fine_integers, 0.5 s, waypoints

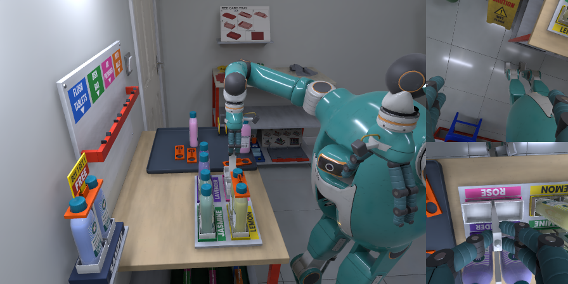R 384 -210 176, 1 5 -100, 24 97 5, 5, tips 0 -12 144, 12 10 146, -12 10 146. L 271 255 316, 0 0 -100, 0 -100 0, 126, tips 0 75 145, 12 -74 147, -12 -74 147. Base. Camera 714 594 676, -27 -84 -47, -95 30 0
38430,-20988,17626,3817,31086,769,495,0,-1163,14408,1152,1049,14575,-1151,1034,14579,27070,25504,31567,31405,45,-10,12610,0,7515,14544,1151,-7407,14654,-1152,-7407,14654,0,0,0

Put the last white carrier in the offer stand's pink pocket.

38483,-20970,17139,3793,31074,814,0,0,23,13814,1151,116,14160,-1151,93,14159,27040,25489,31596,31402,42,-2,12610,0,7515,14544,1151,-7407,14654,-1152,-7407,14654,1,-5,1
